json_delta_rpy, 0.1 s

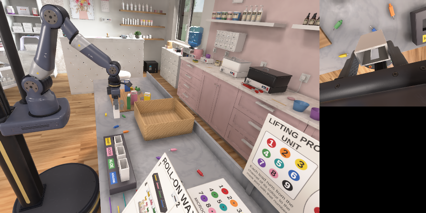R 454 -114 160, 0 1 -100, -6 -100 -1, 57. Base. Camera 348 -1033 645, 35 81 -47, 93 -36 7

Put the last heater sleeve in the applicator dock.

{"arm": {"position": {"x": -4.0, "y": -27.1, "z": -0.4}, "rotation": {"roll": -0.1, "pitch": 0.0, "yaw": 0.5}, "grip": 0.42}}
